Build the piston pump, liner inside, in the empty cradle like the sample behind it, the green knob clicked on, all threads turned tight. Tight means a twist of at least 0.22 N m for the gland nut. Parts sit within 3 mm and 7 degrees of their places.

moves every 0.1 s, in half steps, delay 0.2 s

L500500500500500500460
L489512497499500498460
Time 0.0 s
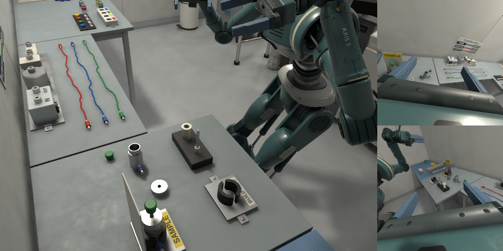C540 R505585514499517401400496501110e545638587 L521555406404527491488489599110e598599370

L475532494500498496460
L457556490500494493460
L444570487500492488467
L436578486501490481500
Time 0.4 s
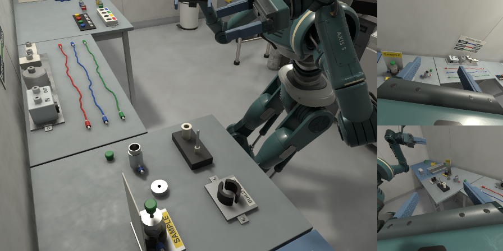C540 R505585514499517401400496501110e545638587 L516562404405530489485490598082e598602371

L435578485501488478500
L436576486502488476500
L441572486502488476500
L445570481502486476500e503332501
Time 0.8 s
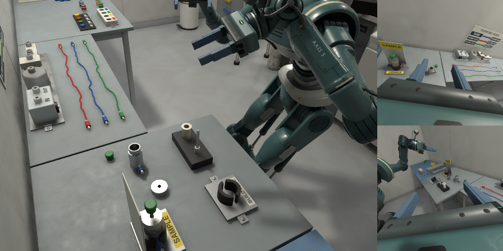C540 R505585514498517401400496501110e545638587 L502579401412545482476492597058e600590368

L446570483504486475500e474332520
L445572488507486473500e441356534
L442572488509486472500e418392541
L442572488508486470500e405424544
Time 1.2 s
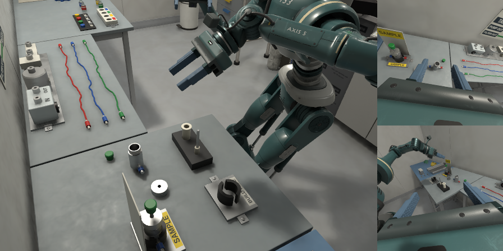C540 R505586514498517401400496501110e545638587 L490595398425561475464495593058e595556372

L442574488510486469500
L443574489512484470500
L443574489513484471500
L441576490514486473500
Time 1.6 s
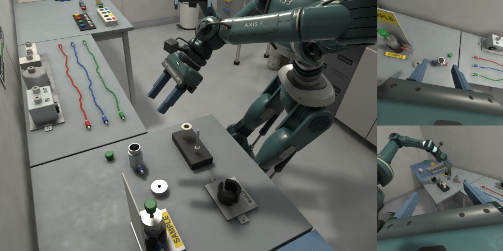C540 R505586514498517401400496501110e545638587 L478611395444578472453498588058e574544381

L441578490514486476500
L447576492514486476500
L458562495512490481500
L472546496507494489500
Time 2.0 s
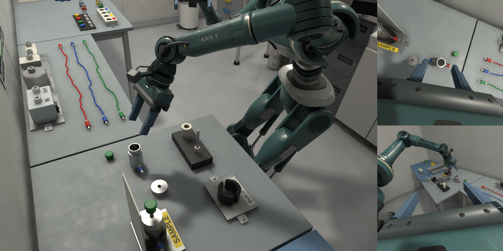C540 R505585514498517401400496501110e545638587 L466628392464590475443500582058e553550391

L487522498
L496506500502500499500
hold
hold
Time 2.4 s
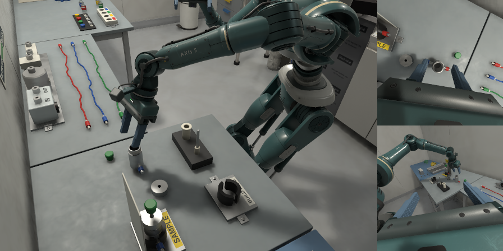C540 R505585514498517401400496501110e545638587 L462634392470593478441500581058e547555393

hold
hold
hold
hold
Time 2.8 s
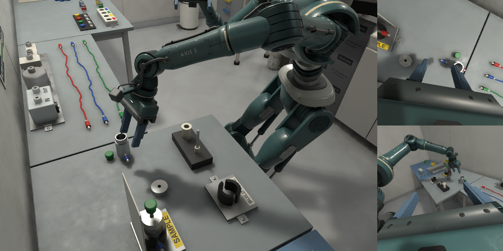C540 R505585514499517401400496501110e545638587 L462634392470593478441500581058e547555393

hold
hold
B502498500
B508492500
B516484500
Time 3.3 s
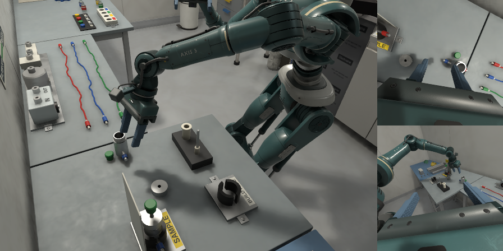C540 R505585514499517401400496501110e544638587 L462634392470593478441500581058e547555394

B523477500
B527473500
B526475500
B520480500
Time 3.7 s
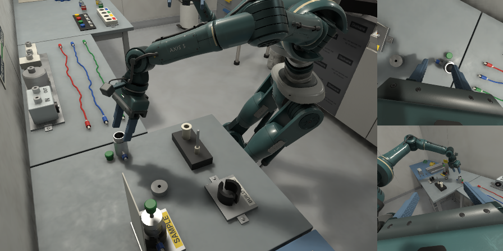C540 R495585522498517401400496501110e535638596 L452634400470593478441500581058e538555402

B512488500
hold
hold
hold
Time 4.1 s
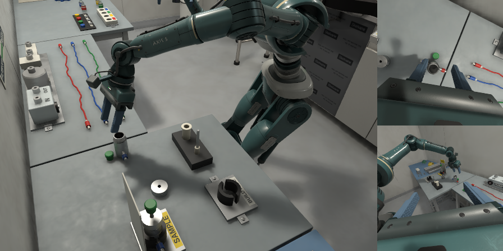C540 R488586528499517401400496501110e528638601 L445634406470593478441500581058e531555407

hold
hold
hold
hold
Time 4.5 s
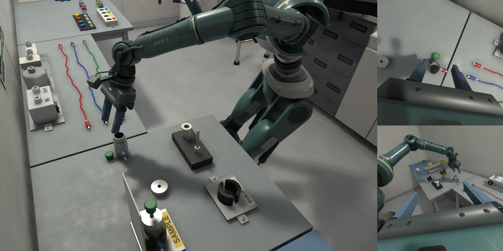C540 R489585528499517401400496501110e528638601 L446634405470593478441500581058e531555407

L514520501500498500500
L527540503500494500500
L526550501
L515550503500498500500
L508550502500498500500
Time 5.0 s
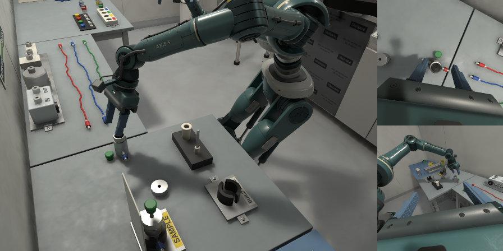C540 R489585528499517401400496501110e528638601 L449640406470593477439500579058e532556406

L503544501
L500526500
hold
hold
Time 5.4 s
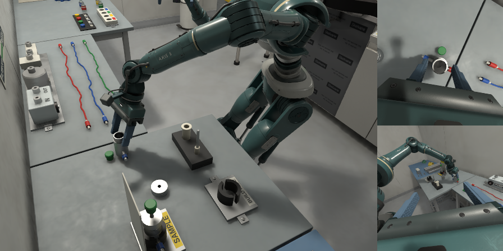C540 R489585528499517401400496501110e528638601 L451649406471593477438500579058e530559406

L500500500500500500460
L500500500500500500460
L500500500500500500460
L500500500500500500460
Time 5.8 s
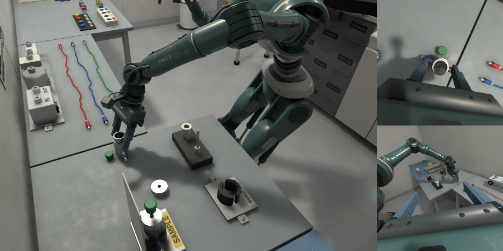C540 R489585528499517401400496501110e528638601 L451650406470593477438500579049e530559406

L500500500500500500490
L500500500500500500490
L502496499500500500490
L509478495
L522458487
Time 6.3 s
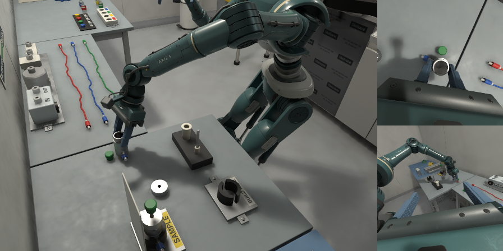C540 R489586528499517401400496501110e528638601 L451650406470593477439500579040e530559406

L551452472
L580458458500498500500
L593468453
L595474452500498500500
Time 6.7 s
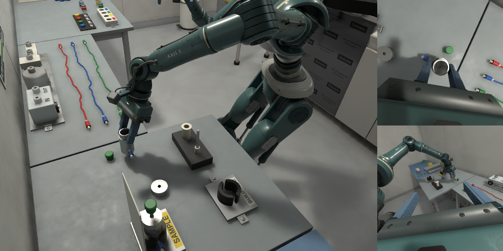C540 R489586528499517401400496501110e528638601 L461642400471593477438500578040e542554398

L595480452500496500500
L593482453
L582486459
L568490465500498500500
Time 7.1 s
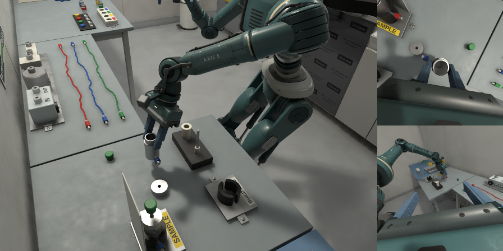C540 R489585528499517401400496501110e528638601 L482637389471593477436500577040e565556387

L561490469e592604472
L552492474e578662480
L542496480e551674500
L537496481499498498500e536634514
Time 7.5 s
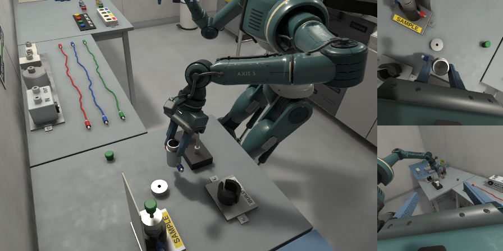C540 R489585528499517401400496501110e529637601 L495635382471593477436499577040e585579381

L541494479
L542492478
L560492467500498500500
L581492457
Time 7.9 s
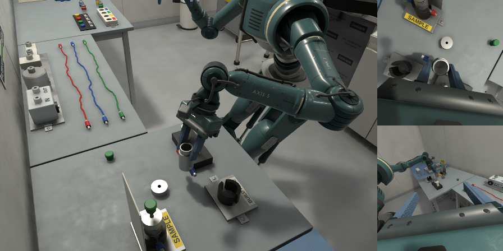C540 R489585528499517401400496501110e528638601 L503635378471593476436500576040e591602385

L596494451500496500500
L600496449e563546540
L582500459499498498500e560518527
L561504469e552498518
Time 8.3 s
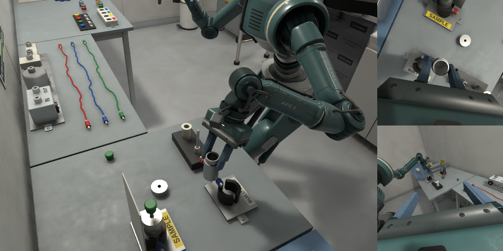C540 R489585528499517401400496501110e528638601 L522634368471593476434499575040e604616393

L534504483e531494510
Le511496503
L502498499
hold
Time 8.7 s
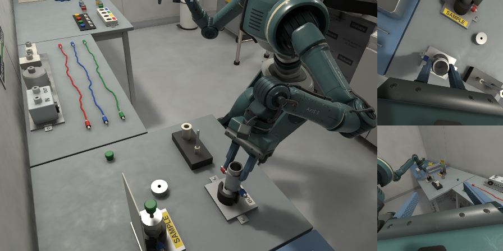C540 R489585528499517401400496501110e528638601 L530635364472593476434500575040e611616396

hold
Le493514504
Le483530510
Le476538514
L499496503e473538513
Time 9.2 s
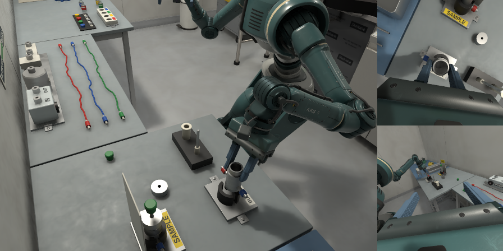C540 R489586528499517401400496501110e528638601 L530635363472593475434500575040e610619397

L499498503e471538514
Le478526510
hold
hold
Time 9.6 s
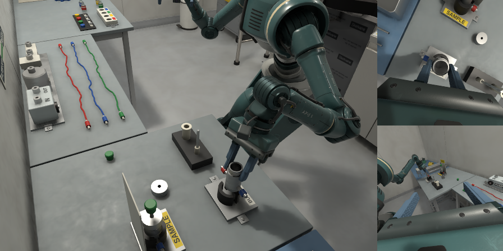C540 R489586528499517401400496501110e528638601 L530635364472593475434500575040e604626399

hold
L495498503e504494495
L492502502e508488493
L494506501e511488496
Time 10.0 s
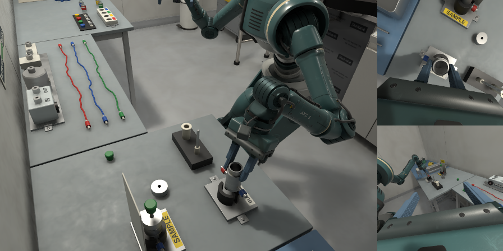C540 R489586528499517401400496501110e528638601 L530635364472593475434500575040e604626399

L496508500e512490497
L498510501e513492499
L500510500e515492498
L501510502e515490498
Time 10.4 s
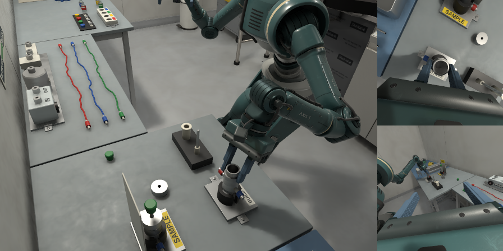C540 R489586528499517401400496501110e528638601 L529638364472593475434500575040e606623398

L501508502e513492499
L500504500e507494500
Le503498501
hold
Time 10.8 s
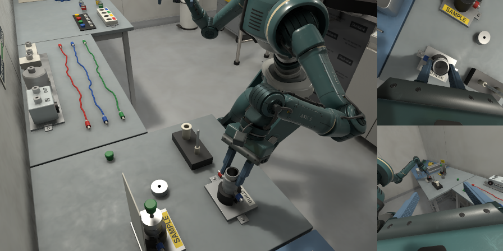C540 R489585528499517401400496501110e528638601 L529640364472593476434500575040e609622398

hold
L501510502e513492499
L501522502e522486499
L501526502e517492502
L500522500
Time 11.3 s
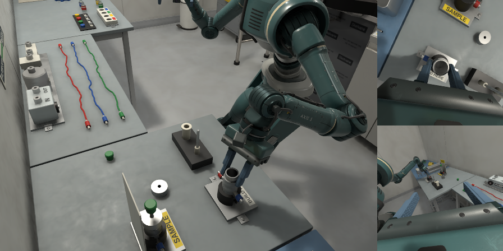C540 R489586528499517401400496501110e528638601 L529642364472593476434500575040e611620398

L500520500
L500516500
L501514502
hold
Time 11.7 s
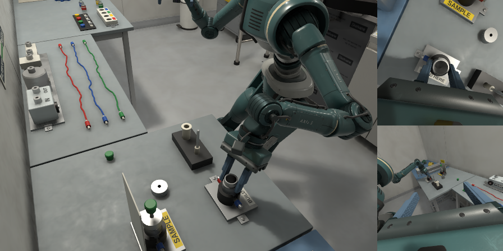C540 R489585528499517401400496501110e528637601 L529646364472593475434500575040e612620399

L500514500
hold
L500516500502500499511
L500510500
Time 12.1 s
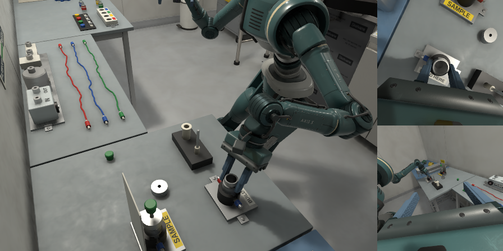C540 R489586528499517401400496501110e529638601 L529646364471592475434500575040e612621399

L499492498
L500470500
L500462500
L500456500
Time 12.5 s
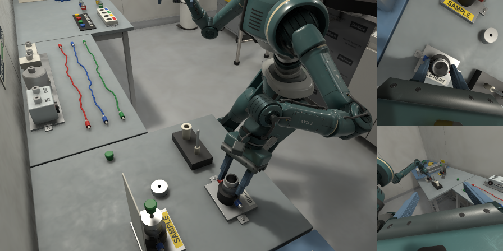C540 R489585528499517401400496501110e528638601 L529645364471593475434500575051e612620399

L500452500
L500454500e494474482
L500464500e502468483
L500480500e503478489
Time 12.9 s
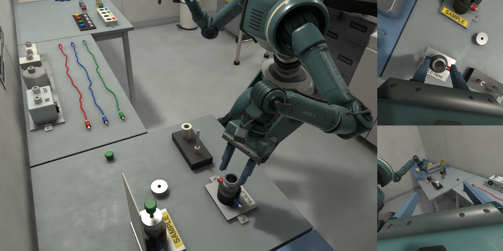C540 R489585528499517401400496501110e528638601 L528635364471592475434500575051e610616395

L500494500
hold
hold
hold
hold
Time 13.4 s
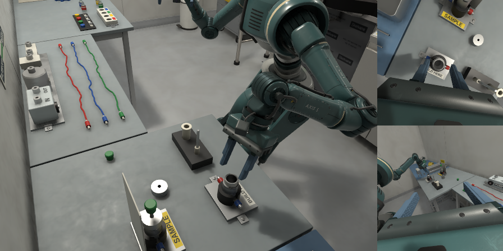C540 R489585528499517401400496501110e528638601 L529633364472593475434500575051e611613394

L498500501
L492502507502502499500
L485504514503504501500
L475504521504504502500e485506497
L468504528505504504500e477510497
L460506535505506504500e474508495
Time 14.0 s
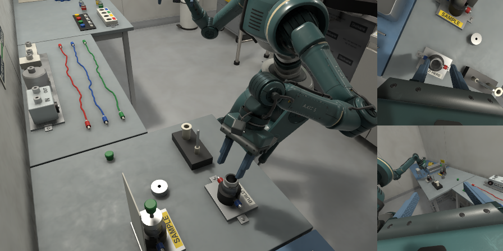C540 R489585528499517401400496501110e528638601 L525633367471593478435498576051e609614393

L455506542506506503500e470506492
L450504550506506503500e464506491
L447502556507508505500e463504492
L446500562507510505500e458502492
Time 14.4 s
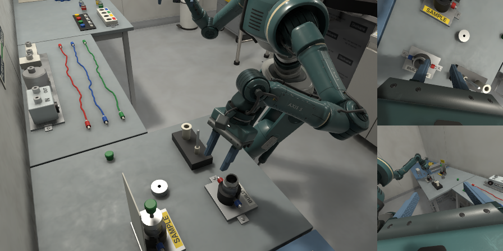C540 R489585528498517401400496501110e528638601 L516634376468593483439493579051e602615392

L447496564506510503500e456500491
L449494567506510503500e453496491
L450492569506510503500e453494491
L454492568505508501500e453492491
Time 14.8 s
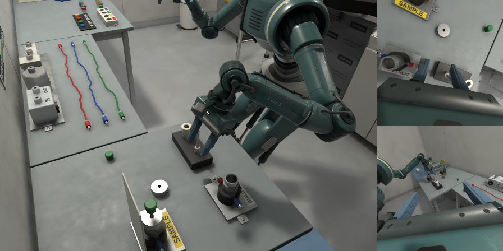C540 R489585528498517401400496501110e528637601 L505634389464593490445488582051e593615390

L460490567503508501500e454484490
L467490566503508501500
L473490560500506500500
L478490554499504498500e462474490
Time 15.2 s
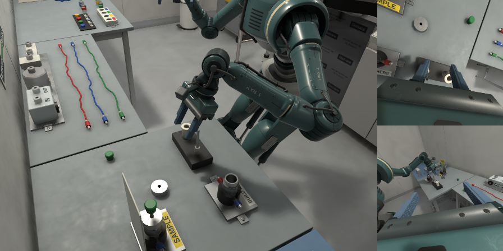C540 R489585528498517401400496501110e528638601 L496632404464593494450486585051e582611387

L484490549499502498500e466466490
L492494542498500497500e473468490
L498496536498498497500e476464491
L501498530495498496500e481464491
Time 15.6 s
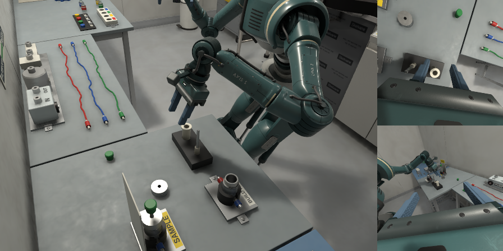C540 R489585528498517401400496501110e528638601 L493630414465594493450488586051e574605386

L505498520495496496500e484466493
L508500514495494496500e489464493
L512502509497492495500e494470494
L514502504497492495500e497472495
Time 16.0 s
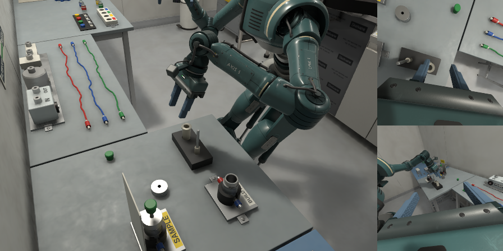C540 R489586528499517401400496501110e528638601 L494630419469594488447493585051e571597384

L513502502496492498500e500472496
L513502499496490498500e501472495
L515504498498490497500e502478496
L514504496498492497500e503484498
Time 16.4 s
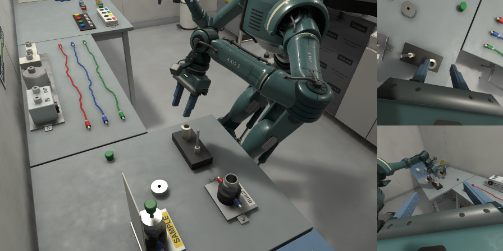C540 R489585528499517401400496501110e528638601 L497631420472595484441497581051e570591383

L513504495498492497500e503484498
L511502496499492498500e503484498
L508502498499494498500e502492499
L508502498499496498500e502492499
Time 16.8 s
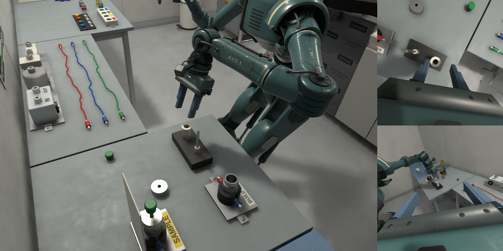C540 R489586528499517401400496501110e528638601 L500631419475595481436499577051e571588382

hold
L502500499
hold
hold
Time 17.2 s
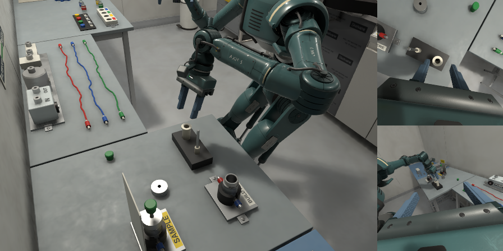C540 R489585528499517401400496501110e528638601 L501632418476595480435500576051e572587382

L502516499
L502534496500498500500
L503544494
L502546496
L501540497
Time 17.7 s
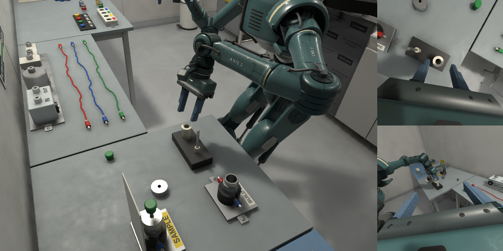C540 R489585528499517401400496501110e528638601 L501636418477595480434500575051e573587382

L500532500
L500518500
hold
hold
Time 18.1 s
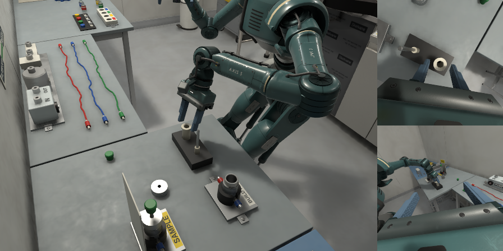C540 R489585528499517401400496501110e528638601 L502644418477595480434500575051e573589382

L500500500500500500460
L500500500500500500460
L500500500500500500460
L500500500500500500464
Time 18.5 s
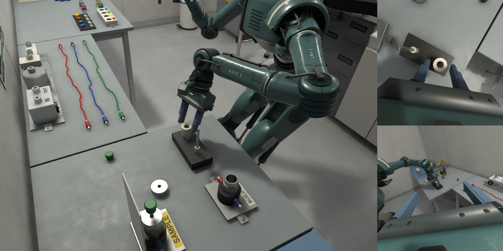C540 R489585528499517401400496501110e528638601 L502645417477595480434500575041e573589382

hold
hold
L500496500
L500478500
L500456500
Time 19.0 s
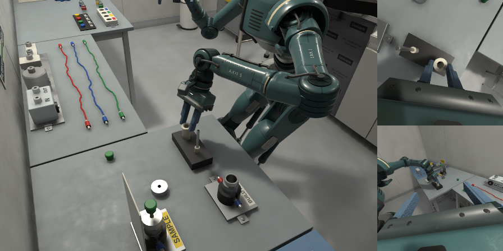C540 R489585528499517401400496501110e528638601 L502644417477595480434500575032e573589382

L502436499
L504424495499498498500
L509416483499496498500
L516412468500494500500
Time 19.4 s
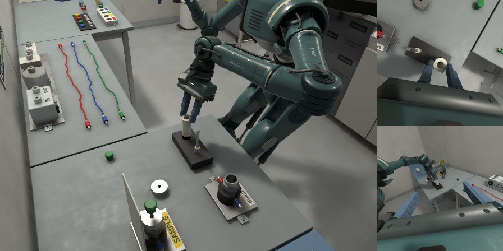C540 R489585528499517401400496501110e528638601 L502632417477595479434500575032e573586382

L525420448500494500500
L535432433500494500500
L541452420500492500500
L545468414500492500500
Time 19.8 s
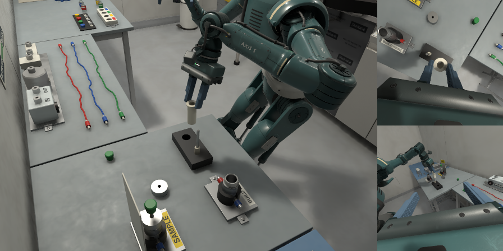C540 R489585528499517401400496501110e528638601 L507615407478595478430500572032e582581381

L547482410500492500500
L549494409500492500500
L549508409499492498500
L547518410497494499500e562484519
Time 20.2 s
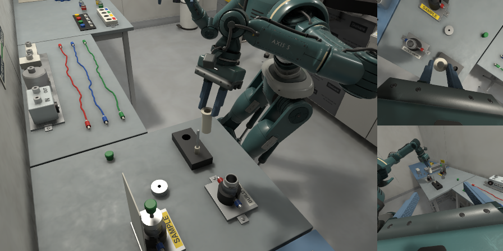C540 R489585528499517401400496501110e528638601 L517610388479595478426500568032e600574383

L545530414498494501500
L541538420498494501500
L531542442499494498500
L519540468
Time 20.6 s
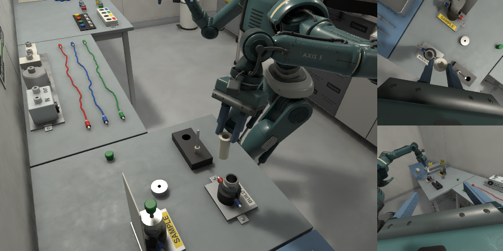C540 R489585528499517401400496501110e528638601 L527616369480595476423500564032e612570387

L508526486
hold
hold
hold
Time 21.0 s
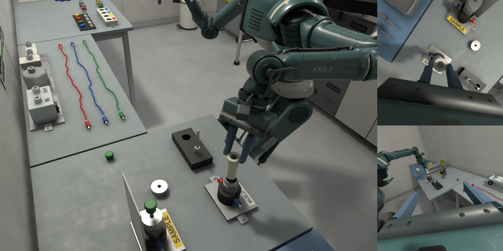C540 R489585528499517401400496501110e528638601 L530622364481595476422501563032e614569388

hold
L502506503
L505512504
L505514501
L503514501
L500514500
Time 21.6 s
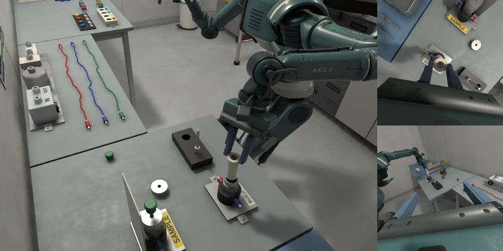C540 R489585528499517401400496501110e528638601 L530624365481595476422501563032e614569389

L500514500
hold
hold
hold
